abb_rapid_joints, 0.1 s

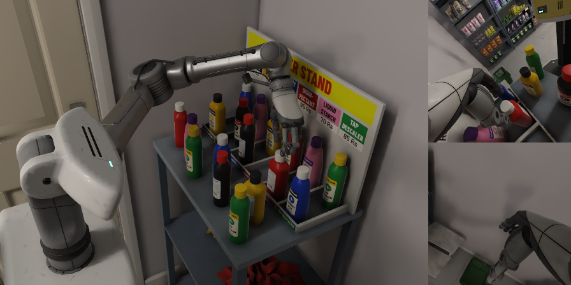R joints 16 127 15 104 120 -74 26, 489 -465 436, 0 0 -100, 100 0 0, 104, tips 9 -10 133, 25 112 135, 7 113 135, -11 113 131. L joints 80 68 -55 87 128 -87 -57, 634 274 191, 0 0 -100, 15 99 0, 46, tips 13 -19 134, 26 -82 136, 7 -82 135, -11 -43 71. Torso joints 653. Base. Camera 68 -439 826, 37 73 -58, 89 -45 0
T_ROB_R: MoveAbsJ [16.0,127.1,15.4,103.8,119.8,-74.1,25.9], vmax, fine, tool0;
T_ROB_R: g_MoveTo 103.7;
T_ROB_R: Set_thumb [8.8,-10.0,133.1];
T_ROB_R: Set_index [24.9,112.2,134.9];
T_ROB_R: Set_middle [6.5,112.7,135.3];
T_ROB_R: Set_ring [-11.4,113.1,131.3];
T_ROB_L: MoveAbsJ [79.7,67.9,-55.1,87.0,128.2,-86.8,-57.3], vmax, fine, tool0;
T_ROB_L: g_MoveTo 46.4;
T_ROB_L: Set_thumb [13.4,-19.3,134.3];
T_ROB_L: Set_index [25.8,-81.8,135.6];
T_ROB_L: Set_middle [7.1,-81.9,135.1];
T_ROB_L: Set_ring [-10.7,-43.4,71.4];
Set_torso [653.2];
Set_base [0.0,0.0,0.0];

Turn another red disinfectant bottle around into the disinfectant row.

T_ROB_L: MoveAbsJ [79.3,67.9,-55.2,87.2,128.0,-86.4,-57.4], vmax, fine, tool0;
T_ROB_L: g_MoveTo 44.9;
T_ROB_L: Set_thumb [14.2,-21.3,134.4];
T_ROB_L: Set_index [25.8,-79.8,135.6];
T_ROB_L: Set_middle [7.1,-80.4,135.2];
T_ROB_L: Set_ring [-10.7,-43.3,71.2];
Set_base [-0.1,-0.1,0.0];
